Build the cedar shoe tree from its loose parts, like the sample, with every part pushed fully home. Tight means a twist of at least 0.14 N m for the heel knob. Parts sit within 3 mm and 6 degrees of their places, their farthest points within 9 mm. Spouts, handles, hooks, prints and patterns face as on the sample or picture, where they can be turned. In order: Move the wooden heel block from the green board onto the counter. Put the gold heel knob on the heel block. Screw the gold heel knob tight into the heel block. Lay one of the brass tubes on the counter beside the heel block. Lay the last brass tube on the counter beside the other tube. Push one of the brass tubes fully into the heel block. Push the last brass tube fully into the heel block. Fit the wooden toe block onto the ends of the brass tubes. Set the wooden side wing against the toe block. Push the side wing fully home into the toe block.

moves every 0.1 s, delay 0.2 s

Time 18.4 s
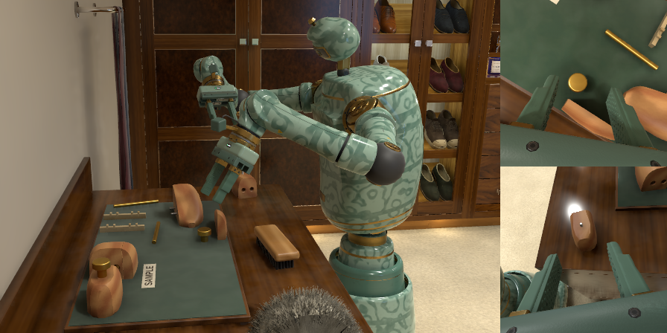C515 R482577655527564429407500464050e490576754 L477593538450583474454500589052e570575542

hold
L499512498
L497526495
L494533494
L492534495
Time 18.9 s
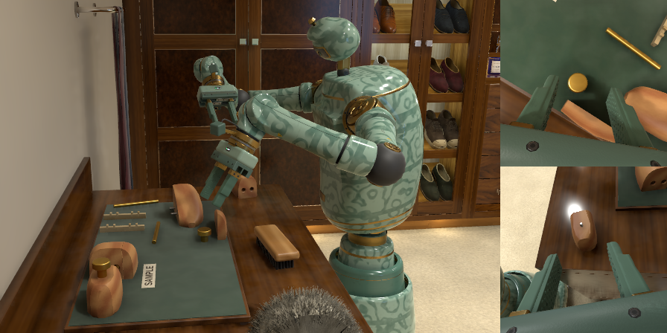C515 R482577655527564429407499464050e490576754 L476597538450583474454500589052e570576542

L492529496
L494521497
L497511498
hold
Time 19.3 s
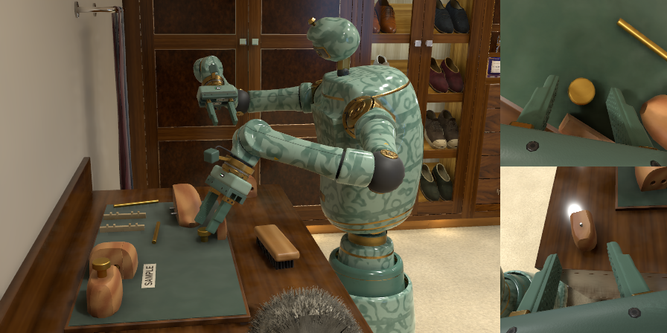C515 R482577655527564429407500464050e490576754 L473609535451583474454500589052e570580542

hold
hold
L500499500499500500460
L500499500499500500460
L501499501500500500460
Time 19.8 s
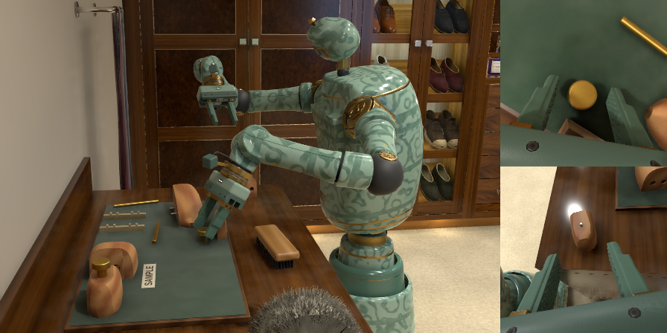C515 R482577655527564429407500464050e490576754 L472612535450583474454500589052e570581542

L501499501500500500490
L501494500500500500490
L500483500500500500490
L500473502500503500500
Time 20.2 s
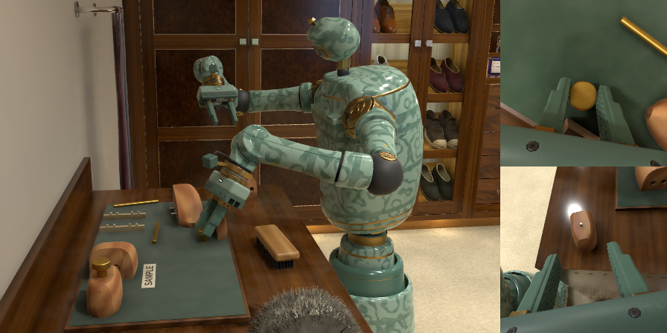C515 R482577655527564429407500464050e490576754 L472612535450583473454501589028e570581542

L501466507500508500500
L503468515500513500500
L505475524500517500500
L507483530500519500500
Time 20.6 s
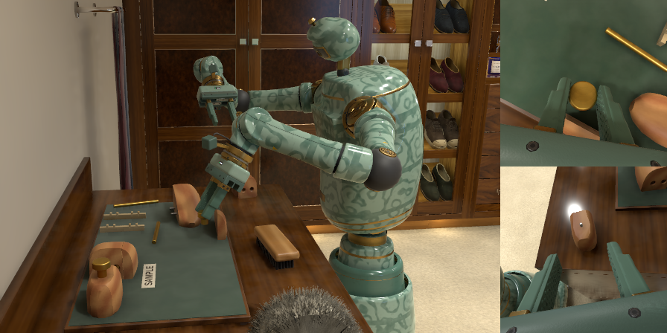C515 R482577655527564429407500464050e490576754 L472602536449583476458501591028e569579542

L508488534501519500500
L508491535501519500500
L509494536501520500500
L509496537501520500500
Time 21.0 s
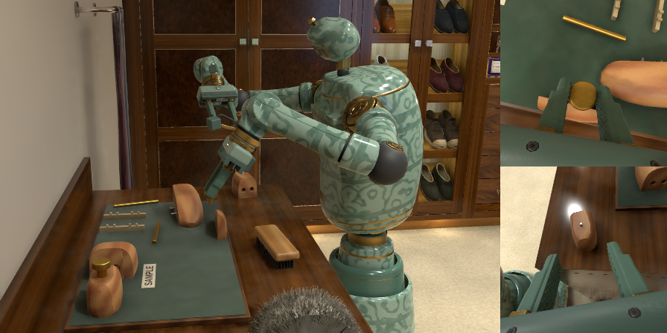C515 R482577655527564429407500464050e490576754 L475594548445583490483501599028e571575541

L509497537500520500500
L509497536500519500500
L509497536501519500500
L510497536501519500500
